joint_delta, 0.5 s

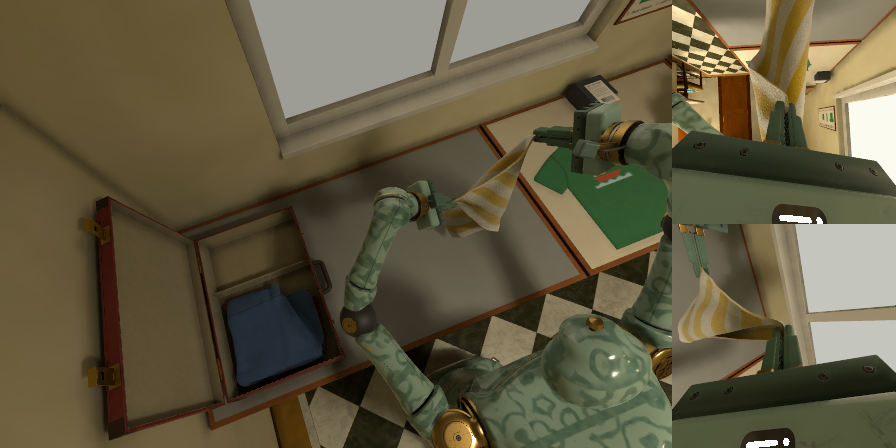R joints 156 21 -73 65 -130 116 -85, 594 -113 568, 76 20 -62, 63 1 78, 3. L joints 111 23 -48 76 142 -99 -15, 604 21 357, 2 -84 -53, 96 -13 24, 3. Torso joints 142. Base. Camera 324 379 1110, 41 -8 -91, -34 -94 -7

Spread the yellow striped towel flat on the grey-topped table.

R484501494484496475487497 L568524483495430466506497 B500500500
